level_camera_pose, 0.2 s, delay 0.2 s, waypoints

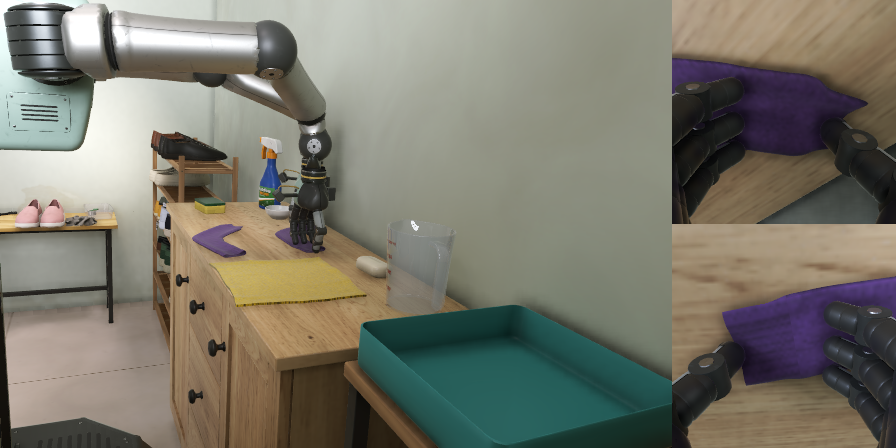R -39 335 1271, 1 100 4, -45 -4 89, 50, tips 0 -34 144, 23 33 146, 0 33 146, -23 33 146. L -54 335 1486, -1 100 -3, 39 3 92, 48, tips 0 33 144, 23 -33 146, 0 -33 146, -23 -33 147. Base. Camera 353, 2 22 98, 100 -7 0
R490584568501600504455496589050t500500500i500500500m500500500r500500500 L487584622499600497539503592048t500500500i500500500m500500500r500500500 B500500500

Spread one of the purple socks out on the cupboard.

R490585569500600505454495589024t500518497i500490499m500490499r500490499 L486585620498600495539505592021t500482497i500510499m500510499r500510499
